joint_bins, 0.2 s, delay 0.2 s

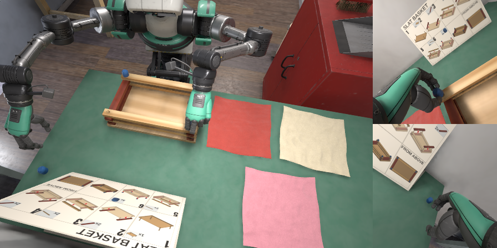R joints 137 37 -98 53 85 -72 25, 783 -319 897, -2 -1 -100, 99 -15 -2, 45, tips 15 17 124, 24 77 126, 6 77 125, -10 40 66, -21 39 59. L joints 137 45 -87 87 81 -79 37, 689 190 923, 1 0 -100, -100 9 -1, 20, tips 15 -29 124, 23 -63 126, 7 -64 125, -10 -43 56, -22 -41 51. Torso joints 42. Base. Camera 1012 198 1511, -48 -4 -88, -10 99 1

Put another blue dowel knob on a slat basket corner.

128 128 128 128 128 128 128 120 128 128 128 128 128 128 128 128 128 128 128 128 128 128 128 127 129 128 130 127 129 129 13 128 128 128 128 128 128 128 128 128 128 128 128 128 128 128 128 128 128 128
